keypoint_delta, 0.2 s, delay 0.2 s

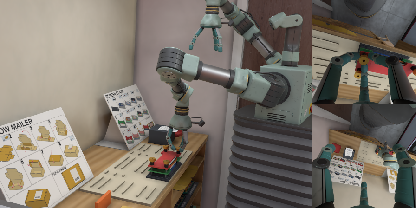R 245 64 1636, 0 100 0, -53 0 -85, 142, tips 0 -82 147, 71 41 147, -71 41 147. L 126 487 1469, 0 100 0, 45 0 -89, 25, tips 0 20 147, 17 -11 147, -18 -9 147. Base. Camera 577, 1 20 98, 100 -6 0

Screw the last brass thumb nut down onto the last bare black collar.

R499500500501500500501501500 L499500500536500536467501464t500504499i504497499m496496499 B500500500
